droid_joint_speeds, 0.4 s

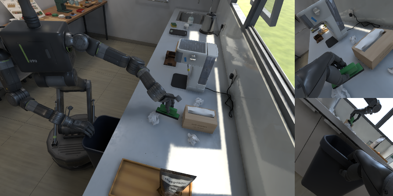R joints 17 -1 -60 80 -137 30 143, 303 231 677, 12 41 -91, 20 88 42, 1, tips 16 38 124, 23 55 125, 5 52 125, -12 52 120, -27 61 108. L joints 28 67 -10 74 26 -115 125, 334 707 898, 10 18 -98, 81 -59 -2, 13, tips 16 -29 125, 23 -57 126, 4 -57 126, -11 -55 120, -27 -54 109. Torso joints 278. Base. Camera 952 445 1583, -72 15 -68, 14 99 7

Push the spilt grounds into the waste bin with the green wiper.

[0.07, 0.01, -0.02, -0.04, 0.14, -0.01, -0.07, 1.00, 0.000, 0.000, 0.000, 0.000, 0.000, 0.000, 0.000, 0.000, 0.000, 0.000, 0.000, 0.000, 0.000, 0.000, 0.000, 0.21, -0.18, -0.09, -0.52, -0.18, 0.14, 0.08, 1.00, 0.000, 0.000, 0.000, 0.000, 0.000, 0.000, 0.000, 0.000, 0.000, 0.000, 0.000, 0.000, 0.000, 0.000, 0.000, 0.000, 0.000, 0.000, 0.000]
